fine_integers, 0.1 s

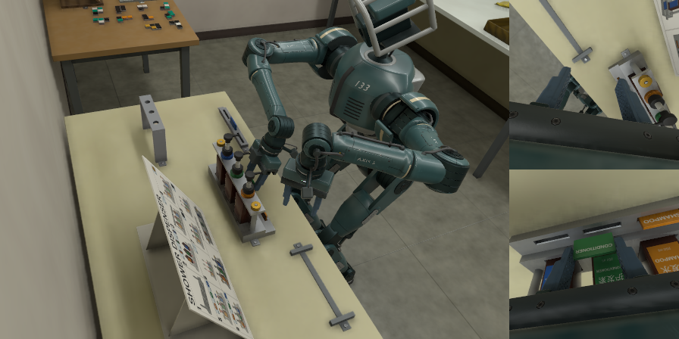R 472 90 68, 34 -1 -94, 1 100 -1, 55. L 470 350 231, 0 0 -100, 68 -73 0, 63. Base. Camera 909 898 995, -34 -63 -69, -91 40 9
47169,9029,6815,116,27994,-121,5468,46979,35010,23128,-29208,-11534,30,6271,0,0,0

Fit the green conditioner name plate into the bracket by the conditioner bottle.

47489,10418,5713,84,27958,-59,4878,46978,35000,23125,-29214,-11535,35,6271,8,1,0
